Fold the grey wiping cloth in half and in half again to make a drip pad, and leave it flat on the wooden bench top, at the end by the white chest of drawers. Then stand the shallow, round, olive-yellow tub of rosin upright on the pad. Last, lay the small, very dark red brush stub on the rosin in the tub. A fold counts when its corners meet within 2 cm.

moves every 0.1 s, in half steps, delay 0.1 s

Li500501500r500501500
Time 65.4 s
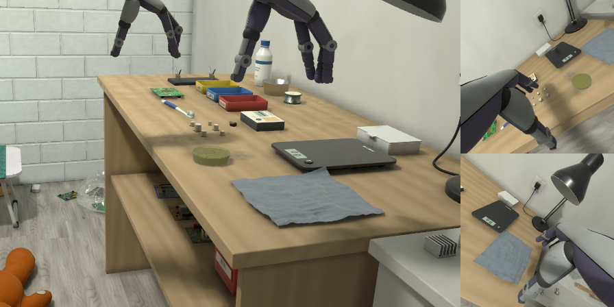C518 R520536460500600500594500535105t516488636i528615637m506616638r482616634 L458543550501600500406501465106t517512636i528385637m506384638r482384634

R500504500t500506501i499494501m500494500r501494500 L505502496496502502500t500494501i499506501m500506500r501506500
R501510497501498502500t500511501i499489501m500488500r501488500 L514508487492504506500t500489501i499511501m500512500r501512500
R502520495502496504500t500511501i499487500m500488500r501488500 L523516474487506506500t500488501i499513500m500512500r501512500
R504526494500494504500t500512500i499490500m500488500r501489500 L530522464480510505500t500488500i499511500m500512500r501512500
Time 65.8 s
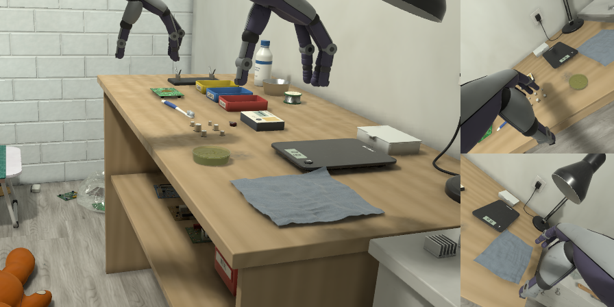C518 R520538459499600500593501536094t517496637i528606639m505608638r483607634 L460545548498600496406497467095t517504637i528394638m505393638r483392634

R504530494501494506500t500511500i499490500m500488500r501489500 L532524461476512500500t500489500i499510500m500512500r501512500
R506530493501494506500t500511500i499489500m500488500r501489500 L533526458476512496500t500489500i499511500m500512500r501512500
R504528494500494504500t500503500i500498500m500499500r500495500 L531524457476512491500t500496500i500503500m500501500r500505500
R504528494500494504500t501516499i499492499m500496499r500495500 L532524459477510489500t501484499i499509499m500504499r500504500
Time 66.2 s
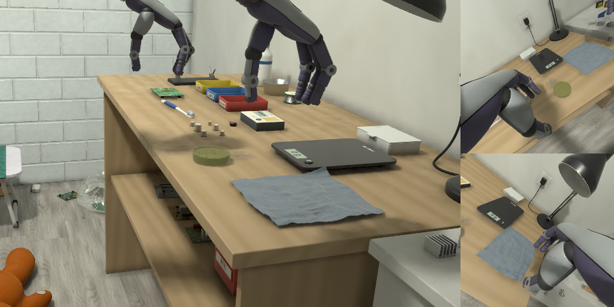C518 R521544458495600501592504540067t517509637i526593638m505593638r484594634 L467550539498598479403493476067t517491637i526407638m505407638r484407634

R504528494502494504500t500503500i500498500m500497500 L532522461481506487500t500498500i500503500m500503500
R504528494502494504500t500502500i500496500 L530522460484504485500t500498500m500502500
R502524495502494504500t500509499i499493500m500494500 L526522461488502484500t499504500m500502500
R502526495502496504500t500498500i500499500m500499500 L527524463489498485500
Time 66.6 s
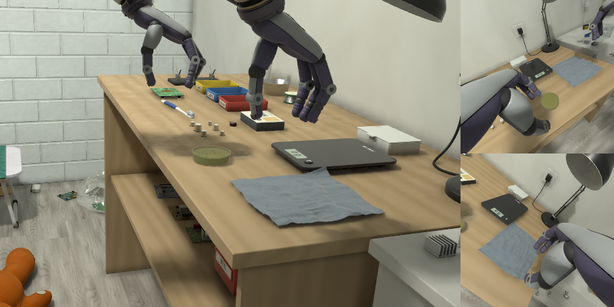C518 R521550457492600501589507544059t517514637i526590638m505590638r485591634 L474555529507594466402500481060t517486637i526411638m505409638r485409634

R504526494502496504500 L529520462492494484500
R504526494501496502500 L530518460498492486500
R503522496501496502500 L526520461501490488500
R502524495500494504500 L523522465505486491500
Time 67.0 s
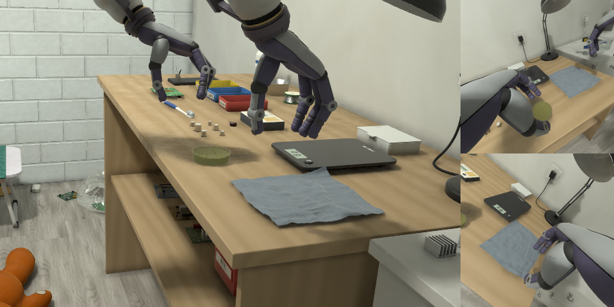C518 R522556455490599502588508547059t517514637i526589638m506589638r485591634 L481559521519591463403511477060t516487637i526411638m505410638r485409634

R502524495 L524520467506486495500
R504526494501496502500 L531518461508486498500
R502526495501494502500 L531520461509484500500
R504526494502494504500 L526522457511484504500
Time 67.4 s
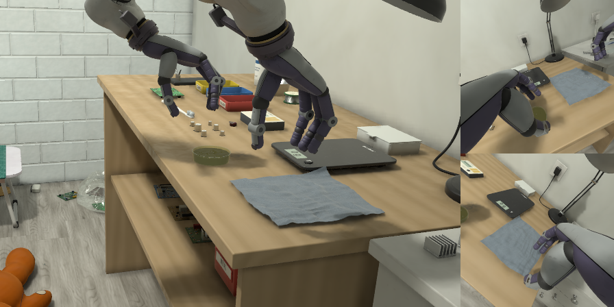C518 R523561454488599502586510550059t517513637i526589638m506590638r485591634 L488563513526592470407516467060t516487637i526411638m506410638r485409634

R504526494 L526524457511484508500
R504528494501496502500 L535522457510486511500
R502530495501494502500 L539522455509486514500
R504530494502494504500 L537526452508486516500
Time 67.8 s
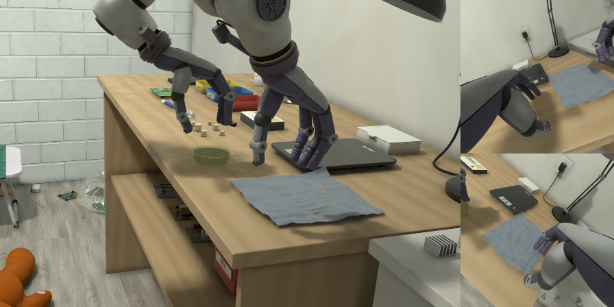C518 R523567453486599502584511554059t517513637i526589638m505590638r485591634 L495568504523595481410513457060t516487637i526411638m506410638r485409634

R505532491502494504500 L537528447505490520500
R503534492501494502500 L539528446502494523500
R504532494503494501500 L539526446498496525500
R504528494503494501500 L535522453496498524500
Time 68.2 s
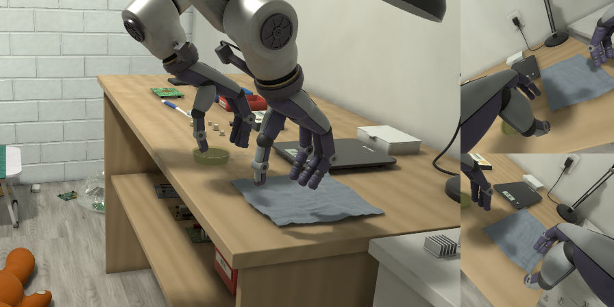C518 R524574452484599502581512558059t517513637i526589638m506590638r485591634 L502575493508599485413500451060t516487637i526411638m506410638r485409634

R502524495503496501500 L529518462493500519500
R501516497501498502500 L519514475494500511500
R501510497501498502500 L512508488
hold
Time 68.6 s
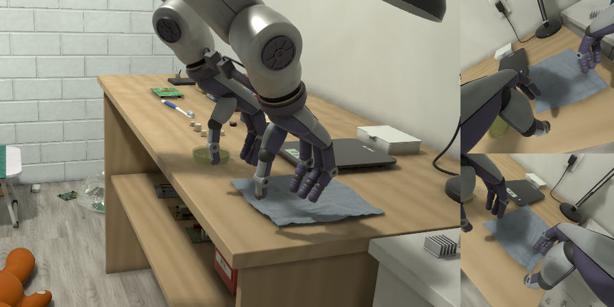C518 R524579451482598503579512560059t517513637i526589638m505590638r485591634 L507578486496598482414487451060t516487637i526411638m506410638r485409634

hold
L500500500
hold
R500504500 L504506500
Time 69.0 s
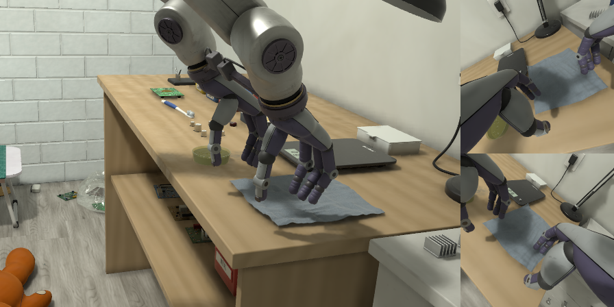C518 R524579450482598504579512561059t517513637i526589638m506590638r485591634 L508578485496598482414488451060t516487637i526411638m506410638r485409634

R498514501 L507518501
R496524502 L507528501
R498530501 L507532501
R498528501 L506530499
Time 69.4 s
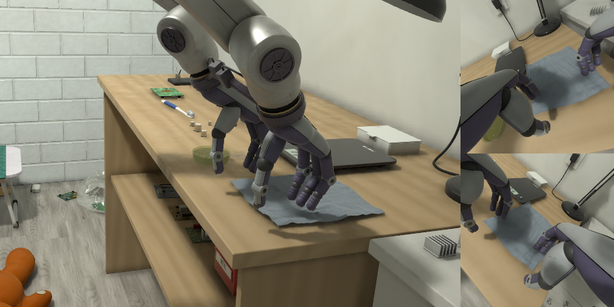C518 R524582451482598504579512561059t517513637i526589638m506590638r485591634 L509582486496598482414488451060t516487637i526411638m506410638r485409634

R498522501 L502524499
R500512500 L500512500
hold
hold
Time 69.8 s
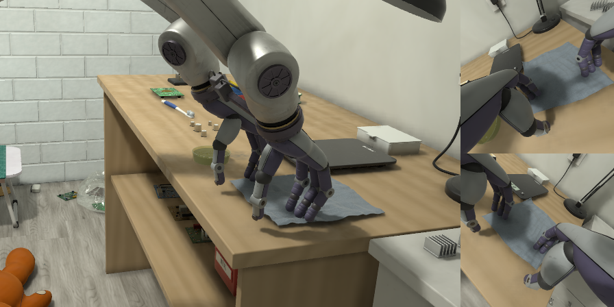C518 R523587451482598504579512561059t517513637i526589638m506590638r485591634 L510587486496598482414488451060t516487637i526411638m506410638r485409634

R500500500
hold
R500502500 L500502500
R500504500 L500504500
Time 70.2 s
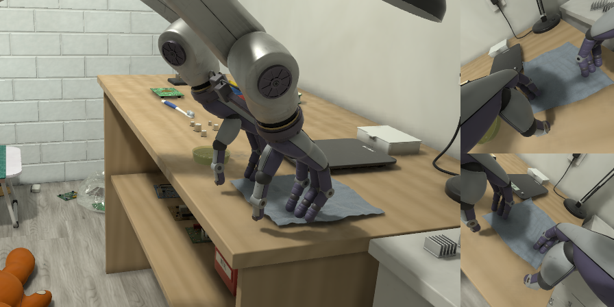C518 R524587451482598504579512561059t517513637i526589638m505590638r485591634 L510587486496598482414488451060t516487637i526411638m506410638r485409634

R498506501 L499506498
R498506501 L499508498
R498508501 Lm500500501
R498508501
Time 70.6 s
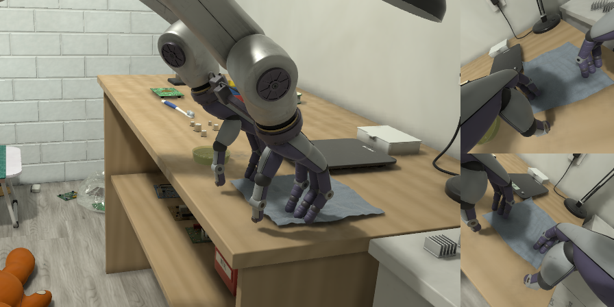C518 R523588451483598504579512561059t517513637i526589638m505589637r485591634 L510587486497598482414489451060t516487637i526411638m505411637r485409634

hold
Rm500502501 Lm500499501
hold
Lm500498501
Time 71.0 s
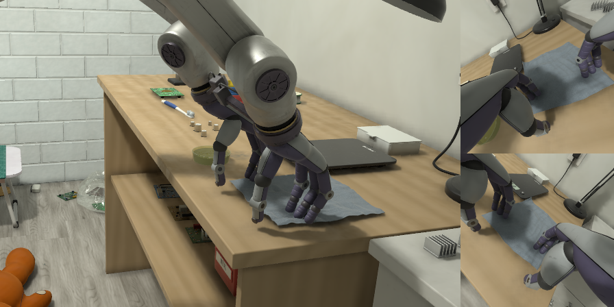C518 R524588451483598504579511561059t517513637i526589638m506588637r485591634 L510587486497598483414489451059t516487637i526411638m506411637r485409634

Rm500503501
R491508495 L490508493
R479506488498500505500 L478508486
R467506480496500506500 L467508480
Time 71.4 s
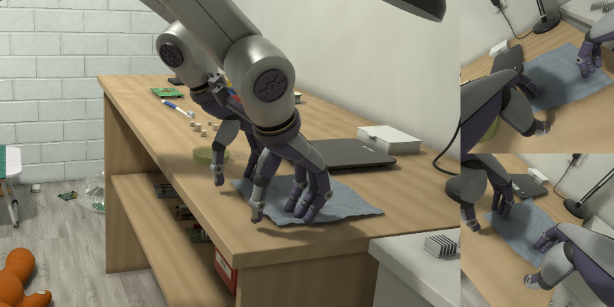C518 R523588450483599504579511561060t517513637i526589638m505591637r485591634 L509587485498598483414489450061t516487637i526411638m505408638r485409634

R460506477495500509500m500500501 L460506477m500501501
R460504475495500509500m500499501 L458506476m500502501
R460504475495500509500m500498501 L458504476m500503501
R460504475495500509500m500497501 L456504476m500504501
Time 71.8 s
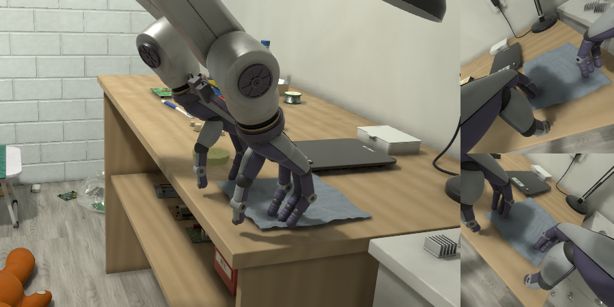C518 R515587446480598502578515560061t517513637i526589638m506593638r485591634 L501587480498598483414489451061t516487637i526411638m506407638r485409634

R461502474494500507500m500497501 L459504477
R461502474494498507500m500497501 L459504477m500503500
R462502476494500507500m500498500 L459504477
R460500477495500509500m500498500 L459502477m500502499
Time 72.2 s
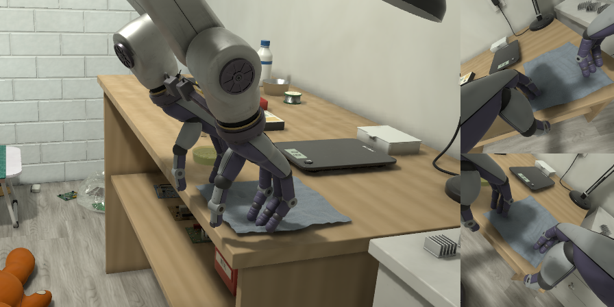C518 R507587440476597499578520560060t517513637i526589638m505590639r485591634 L493587476497598482414489451060t516487637i526411638m505410639r485409634

R462500476495500509500 L459502477
R465498477496500506500m500499500 L464502479
R472498482497500504500 L472502482
R484500490497500504500m500500499 L482502491m500499500
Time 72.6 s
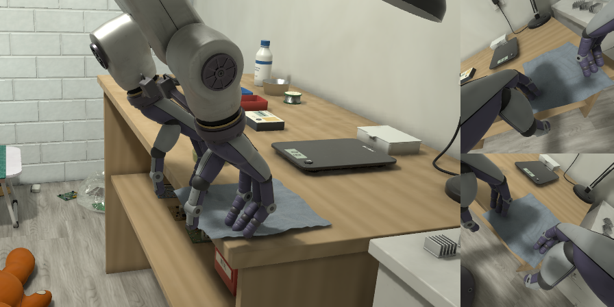C518 R500586436472596496577524559059t517513637i526589638m506589639r485591634 L485587471497598482414488451059t516487637i526411638m506412638r485409634

R493500494m500501499 L491500495
Lm500499500
R500500500
hold
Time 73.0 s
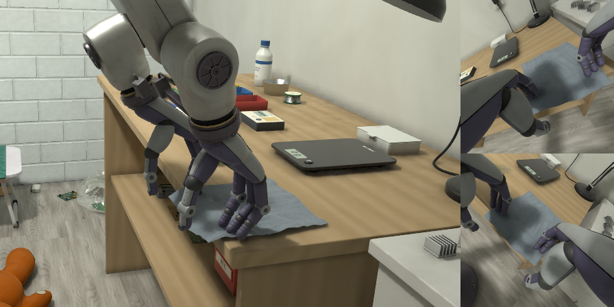C518 R498586434471596495576526559059t517513637i526589638m505589638r485591634 L483587470497598482414488451060t516487637i526411638m506411638r485409634

Lm500499500
Ri500501500m500501500
R497500499502500495500t500494500i501507500m500507500r499506500 L498500501503500496500t500506500i501494500m500492500r500495500
R495498498507500488500t500490500i501510500m500510500r499509500 L497498499507500490500t500510500i501490500m500486500r499491500
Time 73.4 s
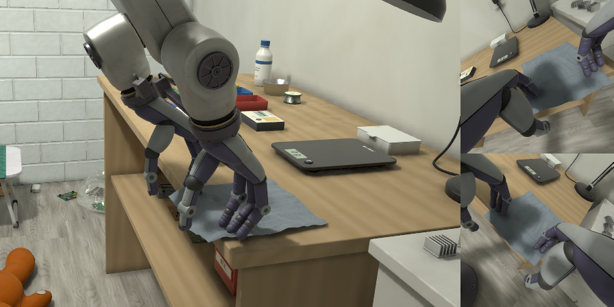C518 R498586435471596495577526559060t517513637i526589638m506590638r485591634 L483587470497598482414488451060t516487637i526411638m505411638r485409634

R493500494511498482500 L494500496508498485500m500487500
R491506495514498478500 L492504497511498482500m500495500
R489512494515498475500 L490510498512500479500m500501500r500498500
R489514494513500472500r500501500 L489512496514500478500
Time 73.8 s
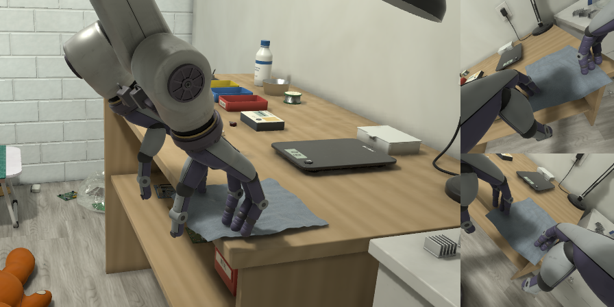C518 R497587434485599504578509562079t517503637i527599638m505599638r484599634 L482588470509599489414502450080t516496637i527401638m506398638r484401634

R490514493515500471500 L491512495513498476500
R490514493515498471500 L494512496512498474500
R492514493513500472500 L494512496512500474500
R493514494512500470500 L494512496511500473500
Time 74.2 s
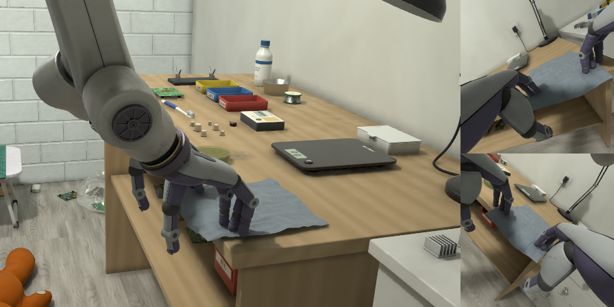C518 R495590433507599514577485562080t517503637i527599638m505599638r484600634 L481590470526596498416522450080t516497637i527401638m505400638r484400634

R494516496514500469500 L496512497510500473500
R496516497515500471500 L498514496510502473500
R499514498513500472500 L499514498511502473500
R501514502513500472500 L502512499511502473500
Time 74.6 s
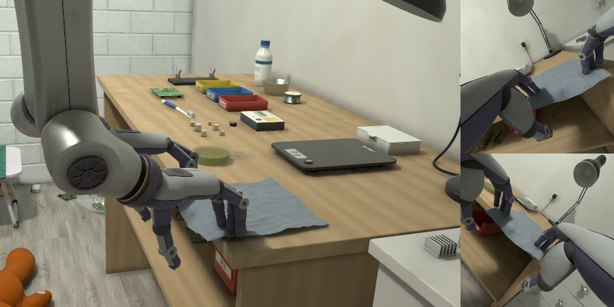C518 R495593433529593524571462559080t517503637i527599638m505599638r484600634 L481593469545589504422542454080t516497637i527401638m506400638r484400634

R505514506515500471500 L506512504510500473500
R511514510515500471500 L511512508508500474500
R523510520510500480500 L523508516507500481500
R535504537505500491500m500499500 L539504526503500492500t500499500
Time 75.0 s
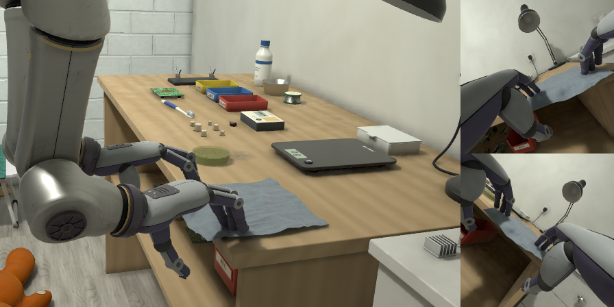C518 R497596435547582533561443554080t517503637i527599638m505599638r484600634 L484594470561578510431559458080t516497637i527401638m505400638r484400634

R538498544t500502500i500499500r500499500 L543500531t500497500i500501500m500501500r500501500
R536496539t500507500i500496500m500498500r500496500 L540498530t500493500i500503500m500502500r500504500
R525492526t500504500m500497500 L526494519t500497500i500504500m500505500
R510488511t500506500i500497500m500497500r501494500 L511488508t500494500m500503500r500505500
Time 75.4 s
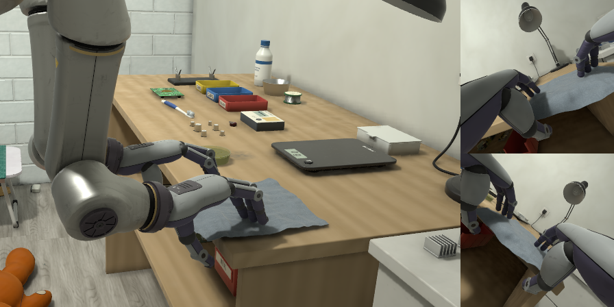C518 R505595443549581534560441554074t517507637i527597638m506598638r484598634 L492594477563577510432561458074t516492637i527403638m506401638r484402634

R498482501t500501500i500498500r500498500 L499482498t500498500m500502500r500502500
R494478496t500502500r500495500 L492480497t500499500r500504500
R493478494t500508500i500495500m500497500r500496500 L491478495t500494500i500504500m500503500r500505500
R491478495t500512500i500494500m500497500 L492480497t500498500i500502500r500502500
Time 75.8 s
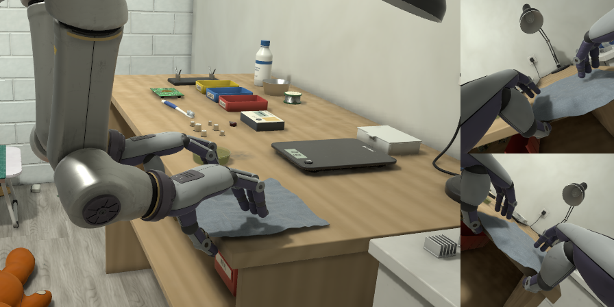C518 R505591443549581534560441554070t517508637i526594638m505596638r484593634 L492590477563577510432561458069t516490637i527405638m505404638r484406634

R494482496t500506500i500496500r500497500 L494482496t500496500i500504500m500505500r500505500
R496484497t500505500i500496500m500496500r500495500 L495484498t500497500i500504500m500505500
R499486498t499504500i500496500m500496500r500495500 L496488497t500496500i500505500m500505500r500505500
R499490498t499505500m500496500r500496500 L499490498t500496500i500505500m500505500r500504500
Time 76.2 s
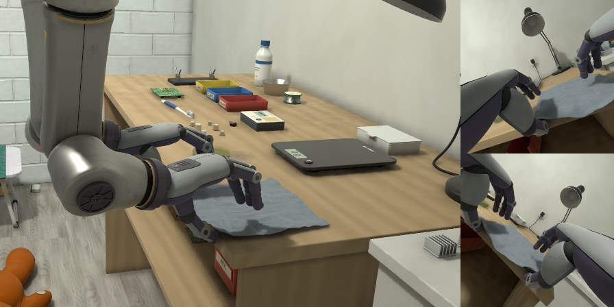C518 R504587442549581534560441554057t517516637i526588638m506591638r485588634 L491587476563577510432561458059t517485637i526410638m505409638r485412634

Rt500505499i500497500m500496500r500496500 L499494498t500496500i500505500m500505500r500505500
R498500496t500505499i500497500m500496500r500496500 L497500499i500505500m500505500r500505500
R496502497t500506499i500496500m500496500r500496500 L496502497t500497500i500505500m500505500r500505500
R496502497t500506499i500495499m500496499r500496500 L496502497t500496500i499506500m500505500r500506500
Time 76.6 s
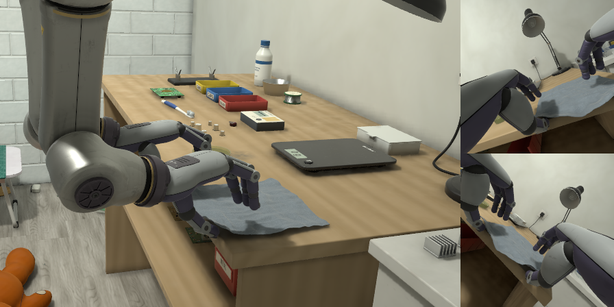C518 R503587442549581534560441554047t517521636i525584638m506587638r485583634 L490586476563577510432561458049t517481637i525416638m505415638r485417634

R496502497t500507499i500494499m500496499r500496500 L496502497t500496500i499506500m500505500r501506500
R498502496t500507499i500494499m500495499r500496500 L496504497t500496500i499506500m500505500r501506500
R498502496t500503500i500498500m500497500 L496502497t500496500i499506500m500505500r501506500
R496502497i500499500r500498500 L497502499t500496500i499506500m500505500r501506500
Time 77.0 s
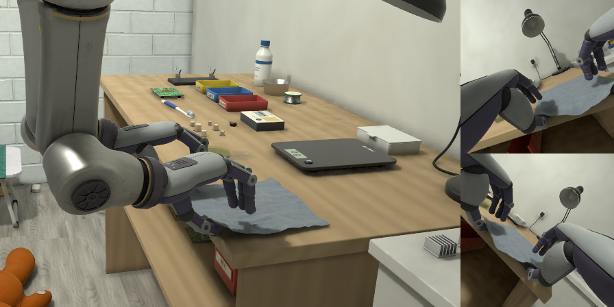C518 R503587441549581534560441554036t518527636i525577637m506581637r486578634 L489586475563577510432561458038t517477637i525423638m506422638r486425634

R496502497t499502500i500499500m500498500r500497500 L497502499t500496500i499506500m500505500r501506500
R496504497t499503500i500498500m500498500 L496502497t500495500i499506500m500505500r501506500
R496502497t500504499i500497500m500497500 L496502497t500495500i499506500m500505500r501506500
R496502497t499501501i500498501m500497501r500495500 L496502497t500495500i499506500m500505500r501506500
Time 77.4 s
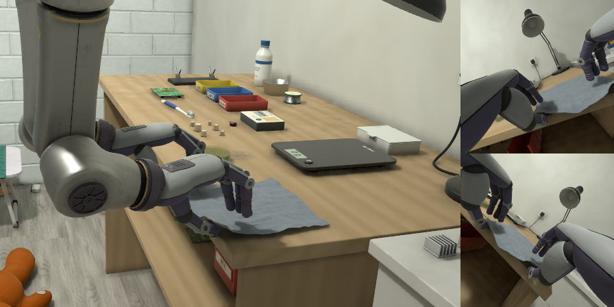C518 R502588441549581534560441554031t517530636i525576637m505579637r486575634 L489587474563577510432561458026t517472637i524431638m506428638r487432634

R498502496t500500501i500498501m500497501r501494500 L496502497t500495500i499506500m500505500r501506500
R498502496t499500501i500497500m500497500r501494500 L496502497t500495500i499506500m500505500r501506500
R496502497t500503500i500495500m500495500r501494500 L496502497t500495500i499506500m500505500r501506500
R496502495t500504500i500495500r501494500 L496502497t500495500i499506500m500505500r501506500
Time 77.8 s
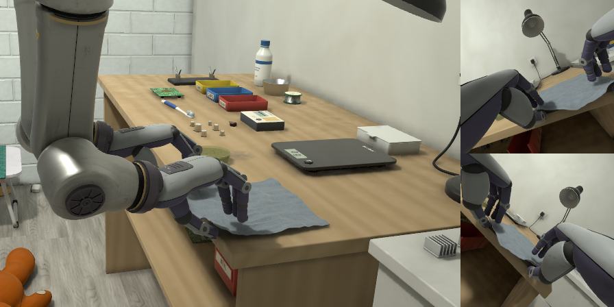C518 R501588440549581534560441554027t517531637i524573638m506575637r487569634 L488587474563577510432561458013t517466637i523438638m506434638r487440634

Ri500496500m500496500r501494500 L496502497t500494500i499507499m500505500r501506500
R498502496t500503500i500495500m500496500r501494500 L496502497t500494500i499507499m500505500r500505500
Rt500503500i500495500m500496500r501494500 L497502499t500494500m500505500
Rt500504500i500495500m500496500r501494500 Lt499494500m500505500
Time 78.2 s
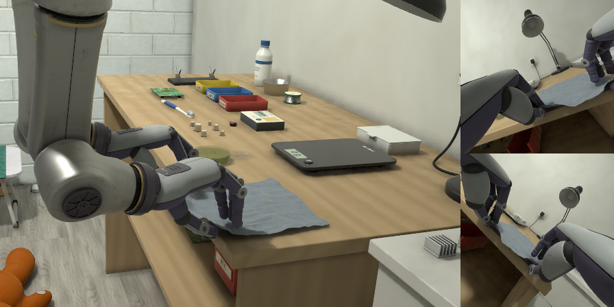C518 R501588439549581534560441554017t517535637i524567638m505570637r487561634 L487587473563577510432561458001t517460637i523445638m505440638r488447634

R498500501t500504500i500495500m500496500r501494500 Lt500493499m500505500
Rt500504500i500495500m500496500r501494500 Lt500491499m500505500
Rt500504500i500495500m500496500 Lt500492499m500501500
Rt500504500i500495500m500496500 Lt501486495i499507497m500502498
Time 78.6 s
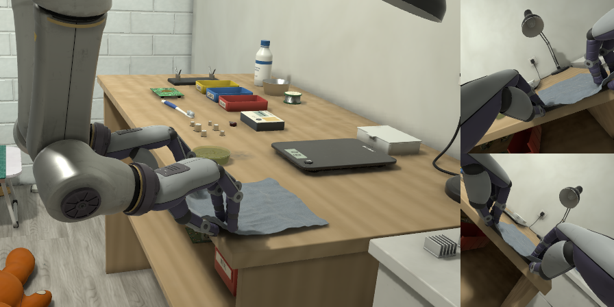C518 R501588439549581534560441554007t517539637i523561638m505565637r488554634 L487588473563577510432561458000t516458638i523444638m505446638r488448634

Rt499504500i500495500m500496500 Lt502478492i499513495m500506497
Rt499504500i500495499m500496500 Lt503475490i499516494m500508496
Rt500505500i500495499m500496500
Rt500506500m500496500
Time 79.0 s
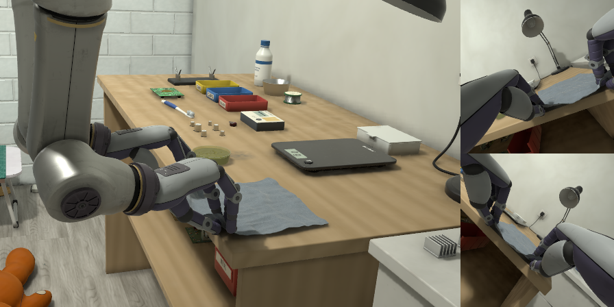C518 R501588439549581534560441554000t516542637i523557638m506560638r488552634 L487588473563577510432561458000t516457638i523445638m505445638r488448634

Rt500507500m500496501
Rt500508499m500496500
Rt501504499i500497499m500495500
R503498501t502513496i499492497m500497498 L500498500
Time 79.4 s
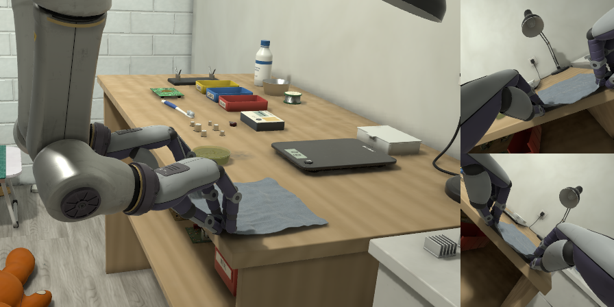C518 R501588439549581534560441554000t516544639i523557639m505556639r488552634 L487588473563577510432561458000t516457638i523445638m506445638r488448634

R511482504498500505500t502519493i499488495m500496497 L508484503497500504500
R517466508496500511500t502517494i499489496 L516468506495500509500
R520456510495500513500t502518494 L520460510493500514500
R519456509493500514500i499488496 L519460509493500514500
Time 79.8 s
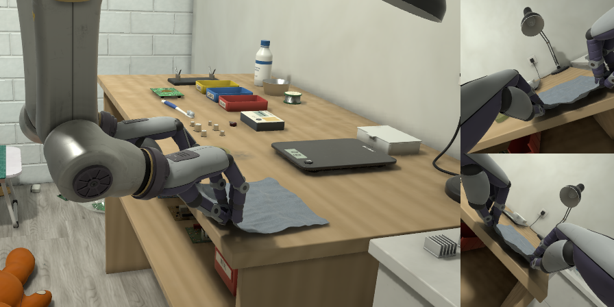C518 R503584440544584532563445555000t515545638i523557639m506556638r488552634 L489583474559580509430557457000t516457638i523445638m506445638r488448634

R513472505495500509500 L511474506495500509500
R505490502t502519494m500495498
hold
R498500501500500500500t503519493i499488495
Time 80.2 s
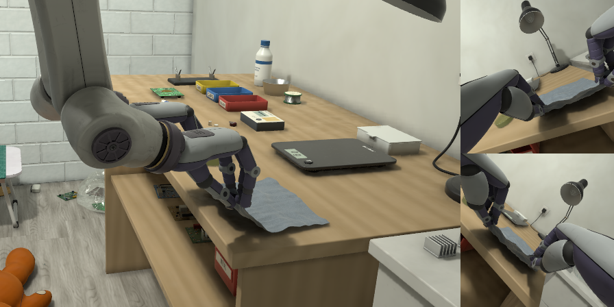C518 R505579441540587530566450556000t515545638i523557639m506557638r488552634 L491579475555583506427551455000t516457638i523445638m505445638r488448634

Rt503520493
R500500500i499487495m500494497
hold
R506496504497500504500t503520493i499486495 L505496502500500504500
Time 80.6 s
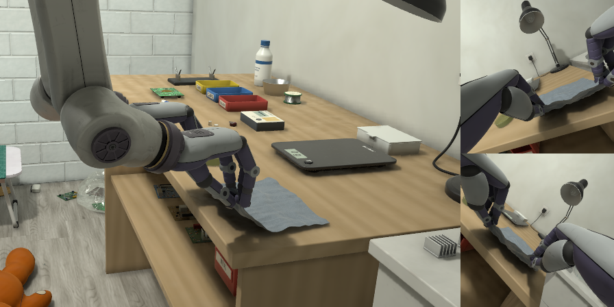C518 R505579441540587530566450556000t515545638i523557639m506557639r488552634 L491579475555583506427551455000t516457638i523445638m505445638r488448634

R519488509494500511500 L517490508497498512500
R531480514491500518500t503521492 L528482513494496520500
R541476516489502523500t503523491i499486494 L537478518492494526500
R544476519487504524500t503525490i499484493m500493496 L540478519491496528500
